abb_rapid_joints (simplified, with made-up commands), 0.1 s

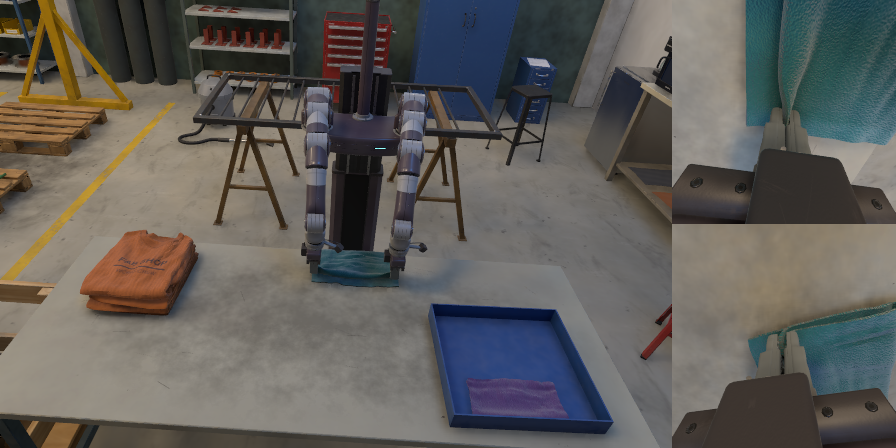R joints -4 88 6 45 0 47 94, 556 -156 855, -11 -1 -99, -99 0 11, 7. L joints -6 92 0 46 0 47 -85, 557 137 850, -10 1 -99, -99 1 10, 5. Torso joints 879. Base. Camera 1794 -79 1952, -81 0 -58, -4 100 5
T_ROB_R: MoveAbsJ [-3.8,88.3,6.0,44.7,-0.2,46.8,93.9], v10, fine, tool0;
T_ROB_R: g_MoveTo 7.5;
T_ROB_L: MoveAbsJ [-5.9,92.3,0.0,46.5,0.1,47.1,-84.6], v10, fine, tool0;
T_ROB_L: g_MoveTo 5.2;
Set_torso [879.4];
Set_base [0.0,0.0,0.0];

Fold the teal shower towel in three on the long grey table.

T_ROB_R: MoveAbsJ [-3.8,88.7,5.9,44.3,-0.2,46.9,93.9], v20, fine, tool0;
T_ROB_L: MoveAbsJ [-5.9,92.8,-0.3,45.9,0.1,47.4,-84.5], v30, fine, tool0;
T_ROB_L: g_MoveTo 4.4;
